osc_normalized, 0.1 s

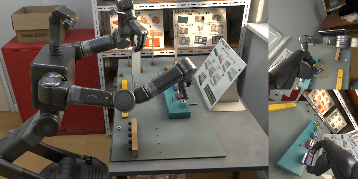R 680 -108 126, 17 2 -98, 4 100 3, 49, tips 15 13 124, 24 78 125, 7 75 125, -10 43 56, -22 42 50. L 451 -34 348, -11 -7 -99, -72 69 3, 0, tips 15 -39 124, 23 -54 125, 7 -53 125, -10 -40 58, -21 -39 54. Base. Camera 392 -1267 807, 3 87 -48, 100 -5 -4

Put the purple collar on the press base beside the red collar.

[0.000, 0.001, -0.033, 0.000, 0.000, 0.000, 0.29, 0.000, 0.000, 0.000, 0.000, 0.000, 0.000, 0.000, 0.000, 0.000, 0.000, 0.000, 0.000, 0.000, 0.000, 0.000, 0.000, 0.000, 0.000, 0.000, 0.000, 0.000, 0.99, 0.000, 0.000, 0.000, 0.000, 0.000, 0.000, 0.000, 0.000, 0.000, 0.000, 0.000, 0.000, 0.000, 0.000, 0.000, 0.000, 0.000, 0.000]
